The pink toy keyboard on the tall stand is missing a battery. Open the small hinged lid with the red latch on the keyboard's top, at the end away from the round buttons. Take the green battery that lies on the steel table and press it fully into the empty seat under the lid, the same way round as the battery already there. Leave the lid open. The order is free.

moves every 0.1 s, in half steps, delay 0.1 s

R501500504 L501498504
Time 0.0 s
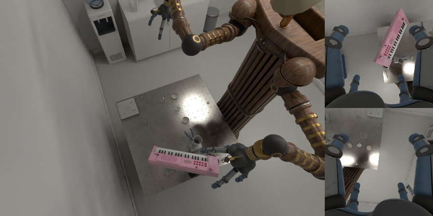C565 R494744522484598492529512595195t500390679i609500679m500609679r391500679e532690429 L560734281452587488424466555195t500610679i610500679m500390679r390500679e685723277

Lt500491504i495500502m500505502r505500502
Lt500455512i483498507m500517507r517499507
Lt500417508i445496512m499555512r555498512
Lt500391488i433495509m499567509r567497509
Lt500407472i436497502m499564503r564497502
L503496505t500446474i463498498m500537498r537498498
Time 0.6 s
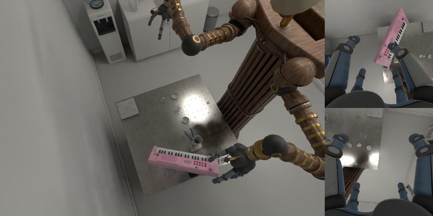C565 R494744522484598492529512595195t500390679i609500679m500609679r391500679e532690429 L560734281452587488424466555077t500530689i567496691m499433691r433498691e685723277

Lt500479486i494499500m500507500r506499500
Lt500494495i500500499m500500499r500500499
Lt500505504i495502491m500504491r505501491
Lt500512509i492504468m501508468r508503468
Lt500518512i498505451m501503450r502503451
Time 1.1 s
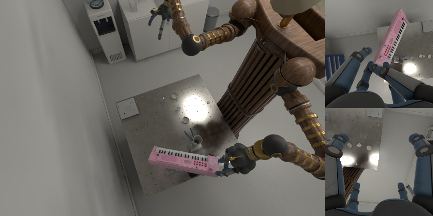C565 R494744522484598492529512595195t500390679i609500679m500609679r391500679e532690429 L560734281452587488424466555000t500476664i533495687m499467688r467497687e685723277

Lt500516510i507503454m501496455r494503457
Lt500518511i510502474m501505465r490501473
Lt500509504i505500490m500495491
Lt500506503i504500497m500496496r496500496
Lm500497497r498500498
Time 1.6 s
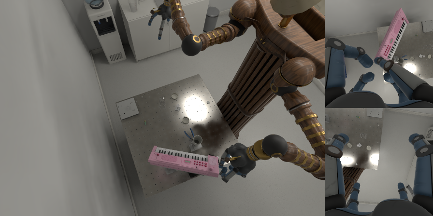C565 R494744522484598492529512595195t500390679i609500679m500609679r391500679e532690429 L560734281452587488424466555007t500496676i532500634m500469635r468500634e685723277

Ri503500499r497500499
Ri513500494r487500494
Ri523500489r477500489
Ri526500486r474500486
Ri522500486r478500486
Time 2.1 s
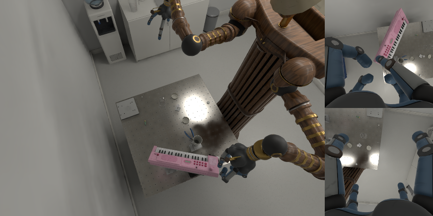C565 R494744522484598492529512595195t500390679i616500676m500609679r384500676e532690429 L560734281452587488424466555014t500500679i534500632m500466633r466500632e685723277

Ri515500488r485500488
Ri509500492r491500492
hold
hold
hold
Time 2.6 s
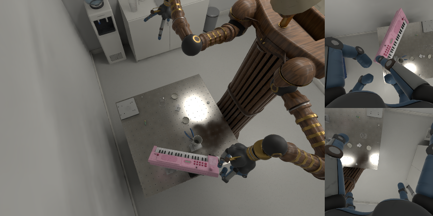C565 R494744522484598492529512595195t500390679i645500658m500609679r355500658e532690429 L560734281452587488424466555014t500500679i534500632m500466633r466500632e685723277

R503502505
R503506505e501510496 Le492502498
R501510504e501516496 Le492504498
R501514504e502518498 Le490506498
R501516504e502520498 L501496504e490506498
R501520504e501524496 Le490506498
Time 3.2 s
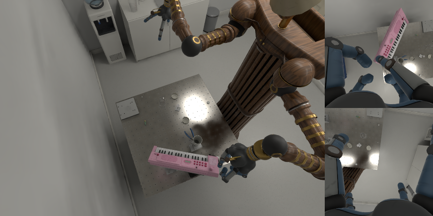C565 R494745522484598492529512595195t500390679i646500657m500609679r354500657e532692429 L561734281452587488424466555014t500500679i534500632m500466633r466500632e685723277

R503522505e501526496 Le488508498
R503526505e501530496 Le488510498
R501528504e503532496 Le488510498
R501530504e502534498 Le488508498
R501532504e501538496 L501496504e486510497
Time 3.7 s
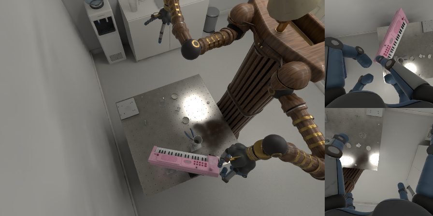C565 R494753522484598492529512595195t500390679i646500657m500609679r354500657e532699429 L560734281452587488424466555014t500500679i534500632m500466633r466500632e683725277

R501534504e501538496 Le486512499
R503538505e503540496 Le486512499
R504540503e503544496 Le486514499
R502540502e501546496 Le486514499
R501542504e500544498 Le486512499
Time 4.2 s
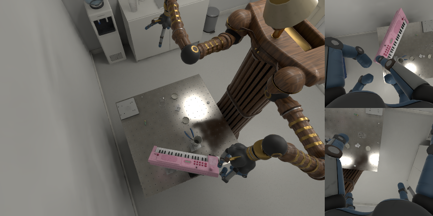C565 R494763522484598492529512595195t500390679i646500657m500609679r354500657e532709429 L560734281452587488424466555014t500500679i534500632m500466633r466500632e681729277

R503544505e500544498 Le485514501
R503544505e500546498 Le485514501
R501544504e501546496 Le485514501
R501544504e501544496 Le485514501
R501540504e501542496 Le485514501
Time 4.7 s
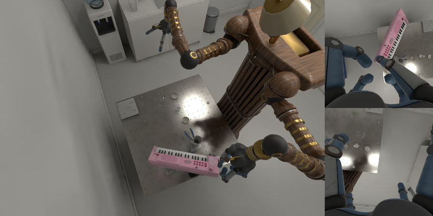C565 R494775522484598492529512595195t500390679i646500657m500609679r354500657e532720429 L560734281452587488424466555014t500500679i534500632m500466633r466500632e679732277

R502536502e500540498 Le485512503
R504536503e500540498 Le485512503
R503536505e500540498 Le485512503
R501534504e500540498 Le485514503
R501536504e500540498 Le485514503
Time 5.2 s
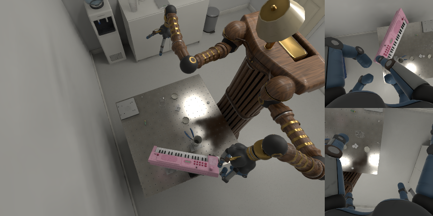C565 R494785522484598492529512595195t500390679i646500657m500609679r354500657e532731429 L560734281452587488424466555014t500500679i534500632m500466633r466500632e677735278

R501536504e502538498 Le485512505
R501538504e502542498 Le485514505
R504538503e500544498 Le485516505
R504538503e500542498 Le485514505
R501536504e500540498 Le485512505
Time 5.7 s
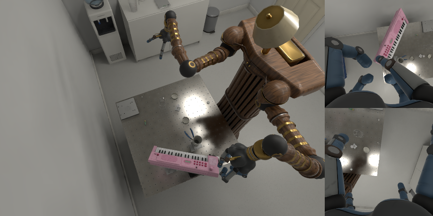C565 R494796522484598492529512595195t500390679i646500657m500609679r354500657e532741429 L560734281452587488424466555014t500500679i534500632m500466633r466500632e674739280

R501534504e500538498 Le485514505
R501530504e502536498 Le484512507
R501528504e502538498 Le484514507
R502526502e500534498 Le487514505
R502522502e500528498 Le489510506
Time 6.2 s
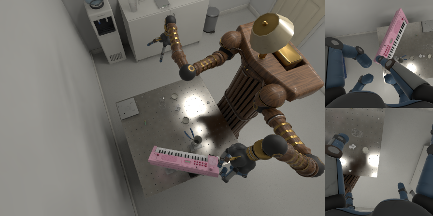C565 R494805522484598492529512595195t500390679i646500657m500609679r354500657e532751429 L560734281452587488424466555014t500500679i534500632m500466633r466500632e671742282

R501520504e500524498 Le489508504
R501518504e500520498 L503500505e489508502
R501514504e500516498 Le491506502
R501510504e500514498 L501500504
R501506504e500512498
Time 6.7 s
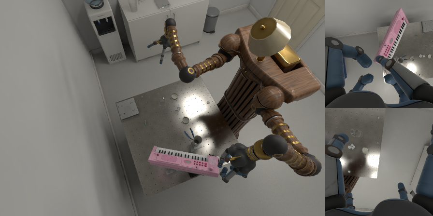C565 R494810522484598492529512595195t500390679i646500657m500609679r354500657e532756429 L561734281452587488424466555014t500500679i534500632m500466633r466500632e670744283

R502504502
hold
hold
R502502502t500501500
R491506496499502506500t500506500m500494500 L496502507496504499500
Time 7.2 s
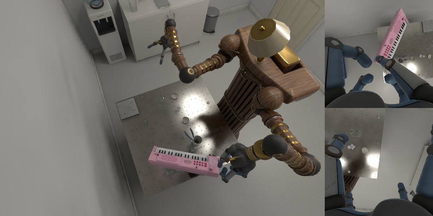C565 R494811522484598492529512595195t500390679i646500657m500609679r354500657e532757429 L560734281452587488424466555014t500500679i534500632m500466633r466500632e670745284

R478512487498504510500t500512500m500489500 L492506511491508496500
R466520477495506515500t500511500m500489500 L485510513487512493500
R453528468494510521500t500509500m500489500 L479512514484516491500
R441534460494512527500t500506500m500489500 L474514517480520490500
R432538452494512531500t500505500m500489500 L473516521478524489500
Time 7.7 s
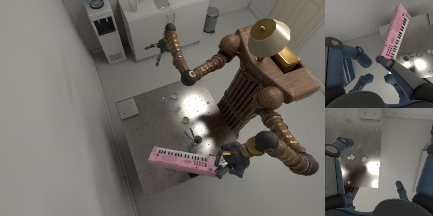C565 R486815516473596491532518593174t500404679i646500657m500597679r354500657e535760425 L557737282455588484428475565014t500500679i534500632m500466633r466500632e666743284

R429538449493514533500t500505500m500489500 L473518521476526487500
R429540447493516533500t500506500m500489500 L473518521474524487500
R429542445491516535500t500507500m500489500 L471516521474524489500
R432544443489516535500t500508500m500489500 L473516521476526489500
R437548440488516530500t500508500m500489500 L473516521476526487500
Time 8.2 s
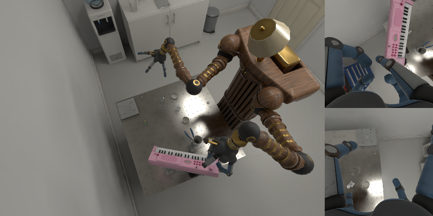C565 R463827500443581491537536585144t500414679i646500657m500578679r354500657e544769414 L548742287460588473446502584014t500500679i534500632m500466633r466500632e659741285

R442550435487518526500t500508500m500489500 L473516521476524487500
R451554429481520523500t500508500m500488500 L474518519476524487500
R464558425478520518500t500508500m500488500 L474518519474526489500
R479558424475520511500t500508500m500488500e551520468 L474516519474526489500
R493558425473520505500t500510500m500487500e546502475 L475516522476526487500
